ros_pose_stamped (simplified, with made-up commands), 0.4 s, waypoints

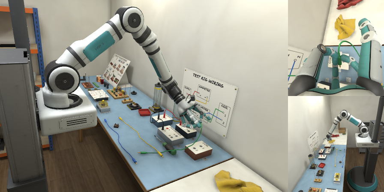R 660 -184 187, 27 -76 -59, -41 46 -79, 5, tips 0 -2 132, 89 -29 145, 13 15 131, -7 5 132, -89 -29 145. Base. Camera -39 -802 665, 47 80 -36, 87 -48 7
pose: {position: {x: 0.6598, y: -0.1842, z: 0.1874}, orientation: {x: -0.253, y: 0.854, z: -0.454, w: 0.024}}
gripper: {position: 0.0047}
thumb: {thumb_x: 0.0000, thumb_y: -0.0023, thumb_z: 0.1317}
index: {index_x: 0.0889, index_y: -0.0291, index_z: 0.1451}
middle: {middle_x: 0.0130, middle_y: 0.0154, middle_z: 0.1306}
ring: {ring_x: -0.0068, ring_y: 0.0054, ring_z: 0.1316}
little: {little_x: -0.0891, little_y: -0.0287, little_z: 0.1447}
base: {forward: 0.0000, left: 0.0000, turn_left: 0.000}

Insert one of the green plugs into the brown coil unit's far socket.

pose: {position: {x: 0.7119, y: -0.2188, z: 0.1212}, orientation: {x: -0.254, y: 0.836, z: -0.485, w: 0.026}}
gripper: {position: 0.0000}
thumb: {thumb_x: 0.0000, thumb_y: 0.0092, thumb_z: 0.1198}
index: {index_x: 0.0895, index_y: -0.0289, index_z: 0.1454}
middle: {middle_x: 0.0053, middle_y: 0.0078, middle_z: 0.1238}
ring: {ring_x: 0.0033, ring_y: -0.0043, ring_z: 0.1218}
little: {little_x: -0.0892, little_y: -0.0287, little_z: 0.1446}
